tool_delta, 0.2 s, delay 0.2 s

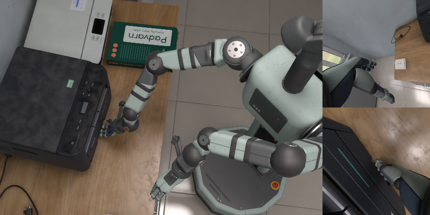R -262 1680 653, -97 17 17, 18 98 -1, 0, tips 51 78 71, 23 86 102, 5 89 109, -14 85 104. L 24 1350 314, 0 100 0, 78 0 62, 81, tips 13 10 103, 18 -89 104, 3 -89 105, -11 -90 102. Camera 2501, 1 92 40, 100 -1 0

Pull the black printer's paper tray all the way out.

R501499514500500500500t499500499i500496501m500493500r500496501 L500500500500500500500
